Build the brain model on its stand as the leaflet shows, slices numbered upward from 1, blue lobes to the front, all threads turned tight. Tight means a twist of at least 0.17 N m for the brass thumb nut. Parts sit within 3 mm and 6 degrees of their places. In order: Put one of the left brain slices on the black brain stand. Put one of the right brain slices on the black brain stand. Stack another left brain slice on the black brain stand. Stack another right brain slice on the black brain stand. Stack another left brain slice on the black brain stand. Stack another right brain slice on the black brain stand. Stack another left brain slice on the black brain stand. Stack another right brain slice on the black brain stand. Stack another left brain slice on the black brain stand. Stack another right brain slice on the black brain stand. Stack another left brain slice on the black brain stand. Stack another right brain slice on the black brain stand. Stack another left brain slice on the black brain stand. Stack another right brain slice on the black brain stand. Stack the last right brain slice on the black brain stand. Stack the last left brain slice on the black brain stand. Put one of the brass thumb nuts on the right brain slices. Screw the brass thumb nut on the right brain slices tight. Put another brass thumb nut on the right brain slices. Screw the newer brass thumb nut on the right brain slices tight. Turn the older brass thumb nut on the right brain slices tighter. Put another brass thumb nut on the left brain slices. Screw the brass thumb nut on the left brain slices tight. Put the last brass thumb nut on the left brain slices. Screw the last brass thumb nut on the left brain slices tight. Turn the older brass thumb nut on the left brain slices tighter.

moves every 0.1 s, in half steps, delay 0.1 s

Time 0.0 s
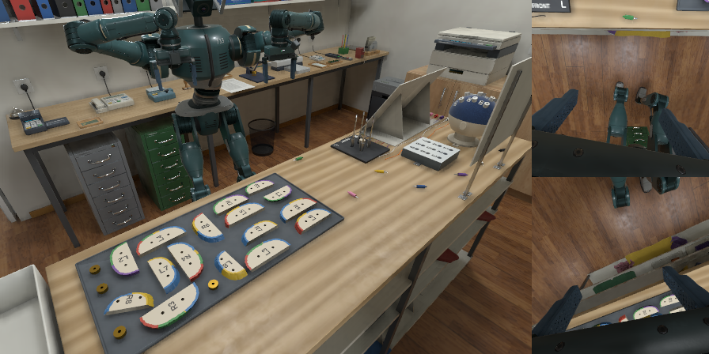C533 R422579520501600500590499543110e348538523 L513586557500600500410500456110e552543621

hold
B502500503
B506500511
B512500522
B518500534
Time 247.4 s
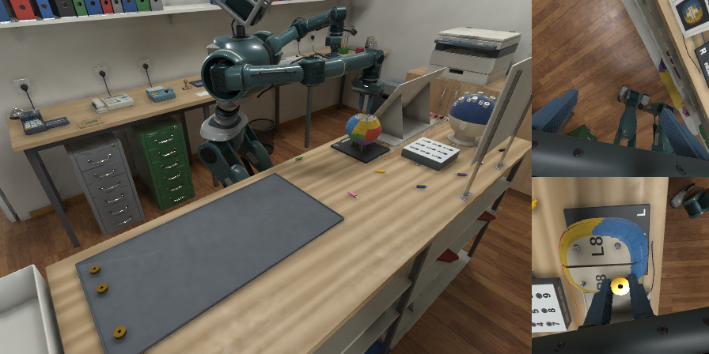C533 R602619552500600500426500567022e539566511 L581590634501600500488500401110e543559695

R498502502500450500510
R498502502500400500507
R500500500500384500500
R500500498500384500500
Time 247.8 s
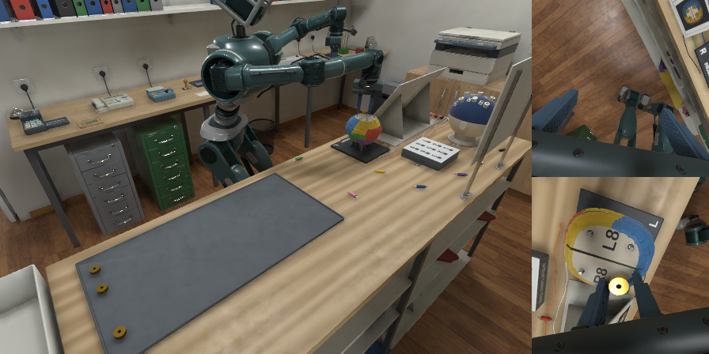C533 R602619552500600500403500525029e539566511 L581590634501600500488500401110e543559695

R500500500500384500500
R502500500500382500500
R502500500500382500500
R500500500500384500500
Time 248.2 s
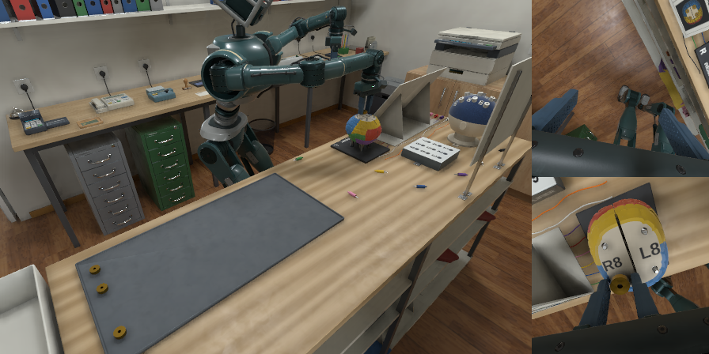C533 R602619552500600500420500439029e539567511 L581590634501600500488500401110e543559695

R498500500500384500500
R500500500500382500500
R500500500500382500500
R500498500500384500500
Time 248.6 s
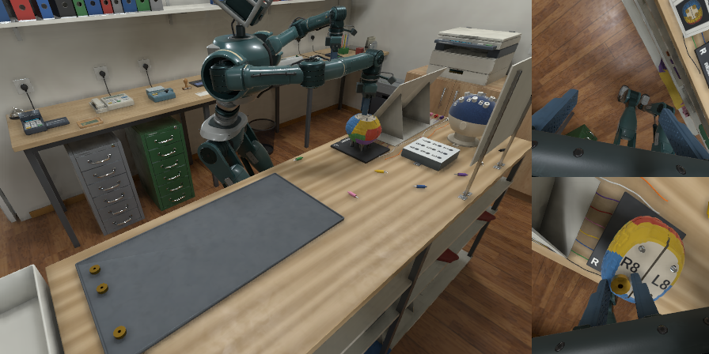C533 R602619552500600500498500400029e539567511 L581590634501600500488500401110e543559695

R500498500500384500500
R500500500500384500500
R500502500500384500500
R500500500500384500500
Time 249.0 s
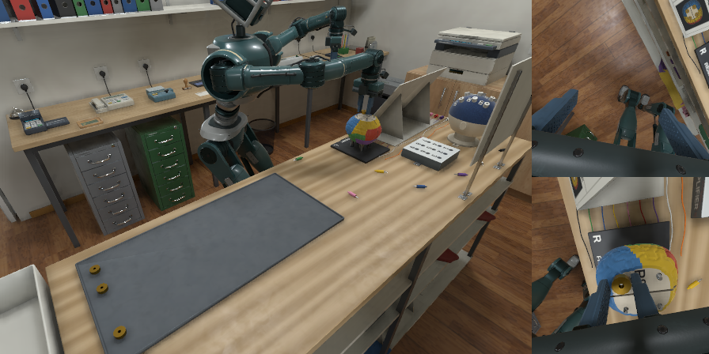C533 R602619552500600500576500435029e539568511 L581590634501600500488500401110e543559695

R500500500500382500500
R500500500500382500500
R500500500500384500500
R500500500500384500500
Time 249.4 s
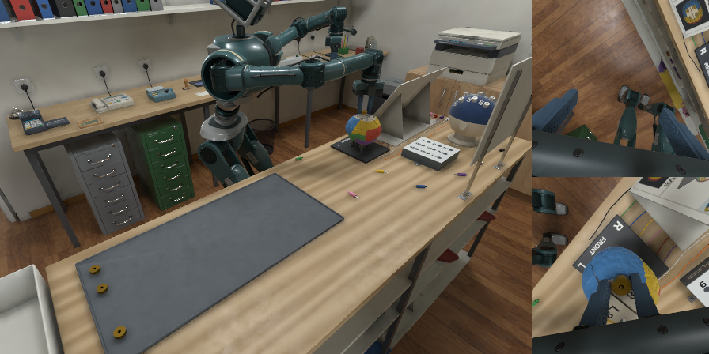C533 R602619552500600500598500520029e539568511 L581590634501600500488500401110e543559695

R500500500500384502500
R500500500500384502500
R500500500500382500500
R500500500500382500500
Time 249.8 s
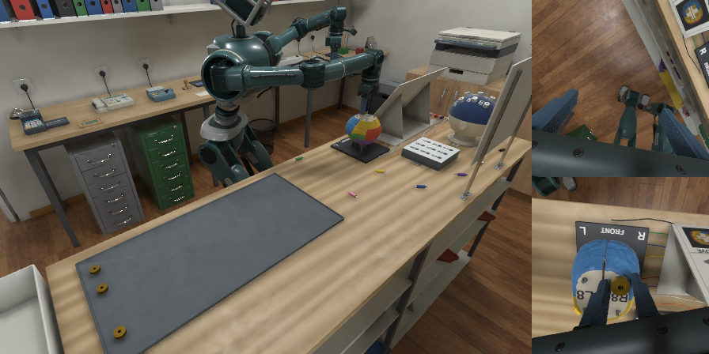C533 R602619552500600500546500589029e539568511 L581590634501600500488500401110e543559695

R502500500500384500500
R502500500500392500500
R500500500500432500500
hold
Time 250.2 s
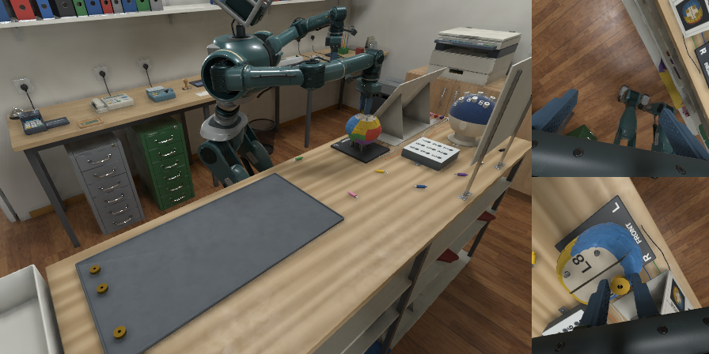C533 R602619552500600500466500594029e539568511 L581590634501600500488500401110e543559695

hold
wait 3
R498500500
hold
hold
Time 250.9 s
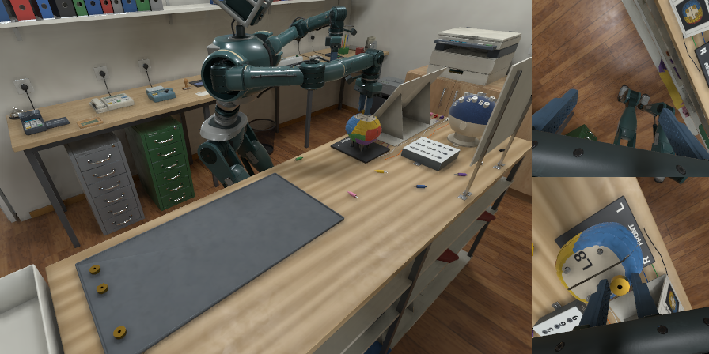C533 R602619552500600500463500593029e539568511 L581590634501600500488500401110e543559695

hold
R500500500500550500484
R500500500500598500500
R500500500500614500500
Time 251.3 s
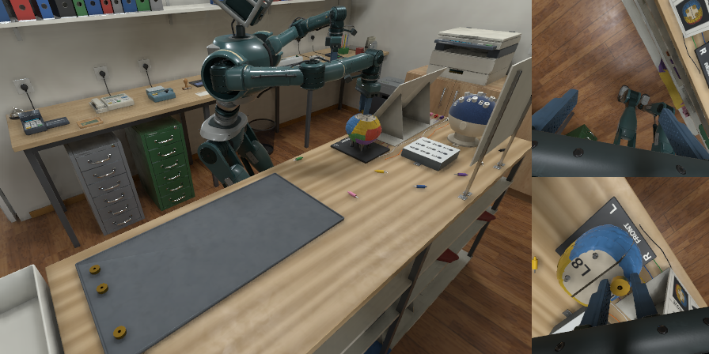C533 R602619552500600500489500599024e539568511 L581590634501600500488500401110e543559695

R500500500500616500500
R500500500500618500500
R500500500500618500500
R500500498500616500500
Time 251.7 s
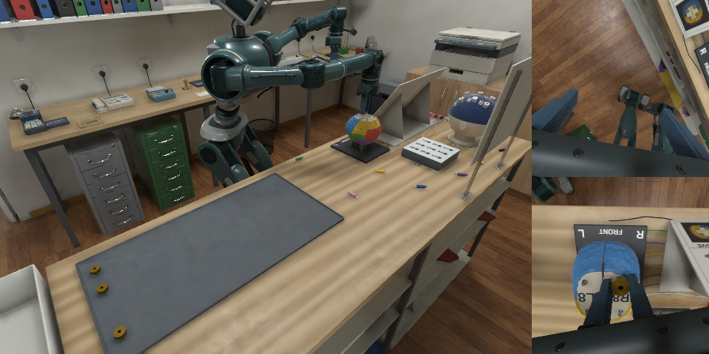C533 R602619552500600500570500571022e539568511 L581590634501600500488500401110e543559695

R500500498500616500500
R498500498500618500500
R498500498500618500500
R498500498500616500500
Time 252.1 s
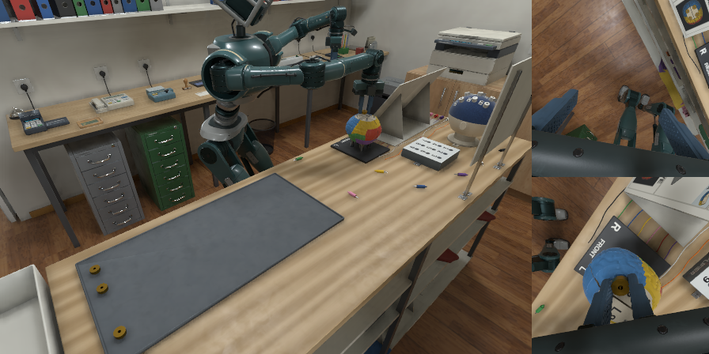C533 R602619552500600500600500490022e539568511 L581590634500600500488500401110e543559695

R496500498500616500500
R496500498498616500500
R496500498498618500500
R494500498500618500500
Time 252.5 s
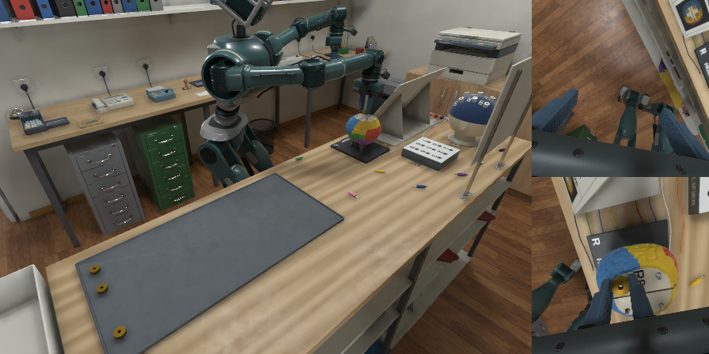C533 R602619552500600500555500416022e539568511 L581590634500600500488500401110e543559695

R494500498500616502500
R494500500500616502500
R494500500500616502500
R494500500500616502500
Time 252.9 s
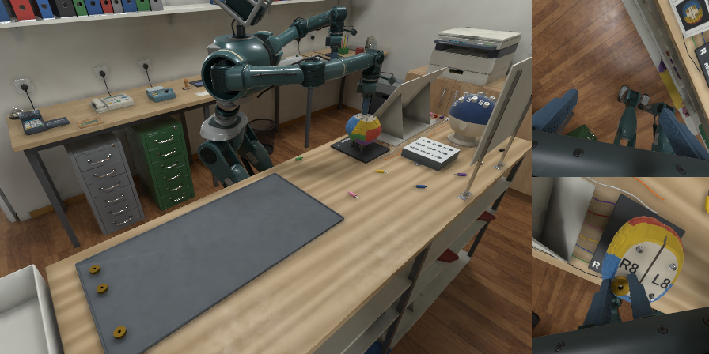C533 R602619551501600500468500405022e539567511 L581590634500600500488500401110e543559695

R494500502500616502500
R494500502500616502500
R494500502502616500500
R496500502502616500500
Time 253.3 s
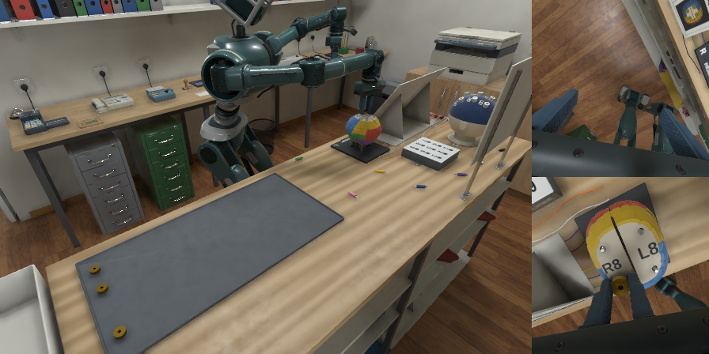C533 R602619551500600500406500465022e539567511 L581590634501600500488500401110e543559695

R496500502502618500500
R496500504500616500500
R498500504500608500500
R498500502502568500500
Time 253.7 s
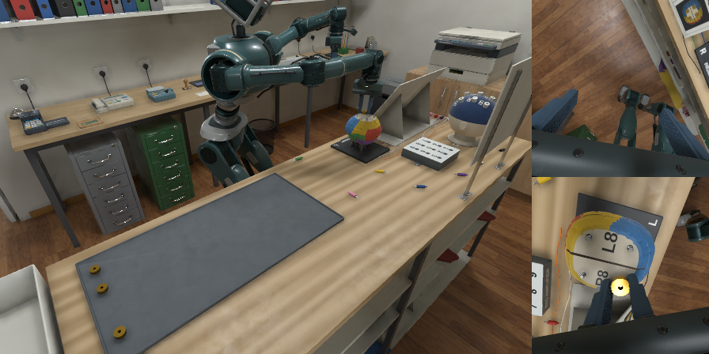C533 R602619551500600499414500551022e539566511 L581590634501600500488500401110e543559695

hold
hold
hold
R498500502500450500510
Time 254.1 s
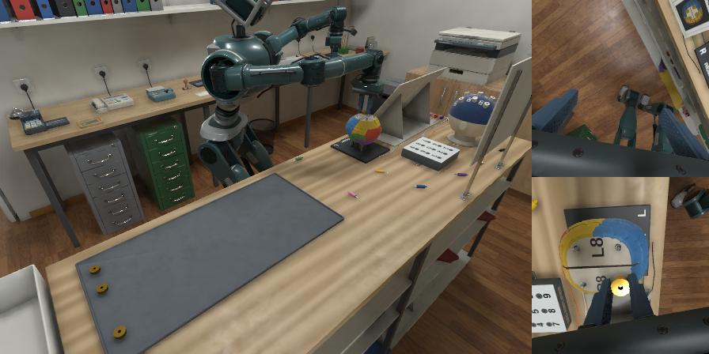C533 R602619551500600500425500567022e539566511 L581590634501600500488500401110e543559695

R498500502500400502507
R500500502500384502500
R502500500500384500500
R500500500500382500500
